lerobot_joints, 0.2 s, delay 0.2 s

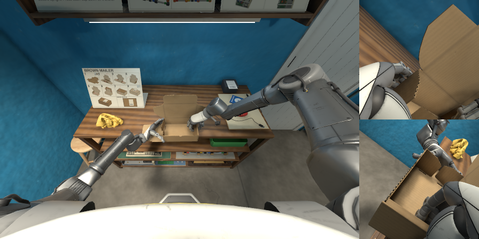R joints 78 42 -126 84 -6 19 71, 573 -108 861, 0 -4 -100, 0 100 -4, 19, tips 16 34 133, 24 67 134, 6 70 134, -11 73 131. L joints 11 29 -27 82 131 -31 -16, 569 92 861, -1 -100 -8, -100 1 1, 104, tips 6 33 119, 26 -132 120, 6 -132 123, -12 -132 120. Torso joints 854. Base. Head 0 52. Camera 128 0 1546, 61 0 -79, 0 -100 0
{"right_j1.pos": 78.1, "right_j2.pos": 41.8, "right_j3.pos": -126.4, "right_j4.pos": 83.6, "right_j5.pos": -5.7, "right_j6.pos": 18.5, "right_j7.pos": 71.2, "right_grip.pos": 18, "right_thumb_x.pos": 15.9, "right_thumb_y.pos": 33.8, "right_thumb_z.pos": 132.8, "right_index_x.pos": 24.3, "right_index_y.pos": 67.3, "right_index_z.pos": 133.7, "right_middle_x.pos": 6.0, "right_middle_y.pos": 70.3, "right_middle_z.pos": 133.9, "right_ring_x.pos": -11.1, "right_ring_y.pos": 72.6, "right_ring_z.pos": 130.6, "left_j1.pos": 10.8, "left_j2.pos": 29.1, "left_j3.pos": -27.0, "left_j4.pos": 81.8, "left_j5.pos": 131.1, "left_j6.pos": -31.5, "left_j7.pos": -16.1, "left_grip.pos": 100, "left_thumb_x.pos": 6.3, "left_thumb_y.pos": 33.5, "left_thumb_z.pos": 118.8, "left_index_x.pos": 26.0, "left_index_y.pos": -132.5, "left_index_z.pos": 120.4, "left_middle_x.pos": 6.5, "left_middle_y.pos": -132.1, "left_middle_z.pos": 122.9, "left_ring_x.pos": -11.7, "left_ring_y.pos": -131.8, "left_ring_z.pos": 119.5, "t1.pos": 854.4, "forward.pos": 0.0, "left.pos": 0.0, "turn_left.pos": 0.0, "pan.pos": 0.0, "tilt.pos": 52.3}

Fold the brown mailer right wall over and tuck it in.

{"right_j1.pos": 74.4, "right_j2.pos": 41.1, "right_j3.pos": -123.2, "right_j4.pos": 79.9, "right_j5.pos": -4.7, "right_j6.pos": 20.8, "right_j7.pos": 68.2, "right_grip.pos": 6, "right_thumb_x.pos": 15.9, "right_thumb_y.pos": 34.5, "right_thumb_z.pos": 133.1, "right_index_x.pos": 24.3, "right_index_y.pos": 66.3, "right_index_z.pos": 133.7, "right_middle_x.pos": 6.0, "right_middle_y.pos": 69.9, "right_middle_z.pos": 134.4, "right_ring_x.pos": -11.2, "right_ring_y.pos": 72.4, "right_ring_z.pos": 130.7, "left_j1.pos": 10.3, "left_j2.pos": 26.4, "left_j3.pos": -24.0, "left_j4.pos": 78.7, "left_j5.pos": 132.5, "left_j6.pos": -35.6, "left_j7.pos": -18.8, "left_grip.pos": 100, "left_thumb_x.pos": 5.3, "left_thumb_y.pos": 27.3, "left_thumb_z.pos": 122.9, "left_index_x.pos": 26.2, "left_index_y.pos": -132.0, "left_index_z.pos": 120.8, "left_middle_x.pos": 6.0, "left_middle_y.pos": -130.3, "left_middle_z.pos": 123.9, "left_ring_x.pos": -11.4, "left_ring_y.pos": -127.6, "left_ring_z.pos": 121.7, "t1.pos": 853.8, "forward.pos": -0.1, "left.pos": 0.1, "turn_left.pos": 0.0, "pan.pos": 0.0, "tilt.pos": 52.2}
